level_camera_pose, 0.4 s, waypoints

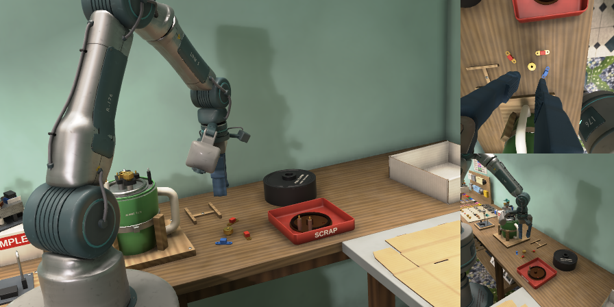R -80 550 1397, -1 100 -1, -6 -1 -100, 32. Camera 681, -3 31 95, 100 10 0
R480638599499600499494499400032

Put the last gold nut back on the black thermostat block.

R483662600500600499519499402032
